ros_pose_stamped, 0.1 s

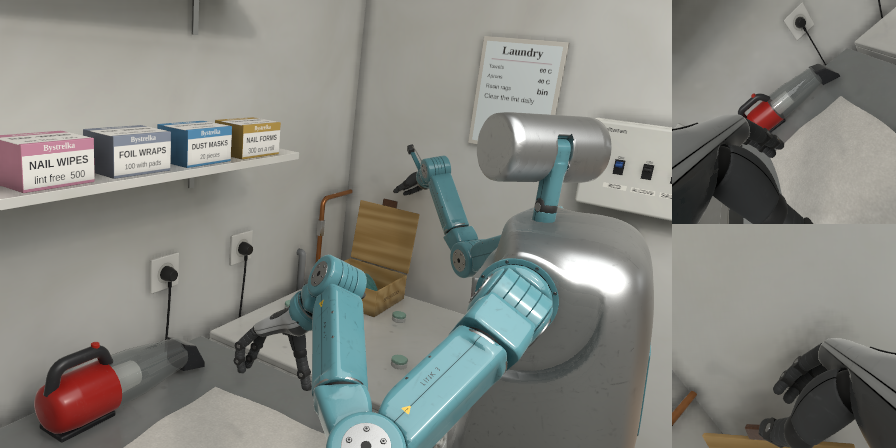R 542 -687 332, 79 -18 -58, -26 -96 -6, 30, tips 15 24 125, 21 69 126, 4 69 125. L 401 280 206, -1 -1 -100, -100 0 1, 96, tips 15 12 123, 21 -106 124, 4 -106 125. Base. Camera -49 1088 744, 40 -87 -28, -90 -43 9
right_pose: {position: {x: 0.5423, y: -0.6872, z: 0.3318}, orientation: {x: 0.879, y: -0.132, z: 0.457, w: 0.032}}
right_gripper: {position: 0.0299}
right_thumb: {thumb_x: 0.0151, thumb_y: 0.0244, thumb_z: 0.1245}
right_index: {index_x: 0.0212, index_y: 0.0691, index_z: 0.1256}
right_middle: {middle_x: 0.0040, middle_y: 0.0693, middle_z: 0.1254}
left_pose: {position: {x: 0.4013, y: 0.2798, z: 0.2063}, orientation: {x: 0.707, y: -0.707, z: 0.000, w: 0.004}}
left_gripper: {position: 0.0960}
left_thumb: {thumb_x: 0.0152, thumb_y: 0.0120, thumb_z: 0.1231}
left_index: {index_x: 0.0212, index_y: -0.1057, index_z: 0.1242}
left_middle: {middle_x: 0.0041, middle_y: -0.1062, middle_z: 0.1253}
base: {forward: 0.0000, left: 0.0000, turn_left: 0.000}

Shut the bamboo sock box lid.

right_pose: {position: {x: 0.5431, y: -0.6870, z: 0.3302}, orientation: {x: 0.879, y: -0.133, z: 0.457, w: 0.032}}
right_gripper: {position: 0.0297}
right_thumb: {thumb_x: 0.0151, thumb_y: 0.0247, thumb_z: 0.1243}
right_index: {index_x: 0.0212, index_y: 0.0686, index_z: 0.1250}
right_middle: {middle_x: 0.0041, middle_y: 0.0690, middle_z: 0.1254}
left_pose: {position: {x: 0.4014, y: 0.2795, z: 0.2063}, orientation: {x: 0.707, y: -0.707, z: 0.000, w: 0.004}}
left_thumb: {thumb_x: 0.0151, thumb_y: 0.0119, thumb_z: 0.1231}
left_index: {index_x: 0.0212, index_y: -0.1056, index_z: 0.1243}
left_middle: {middle_x: 0.0041, middle_y: -0.1061, middle_z: 0.1253}
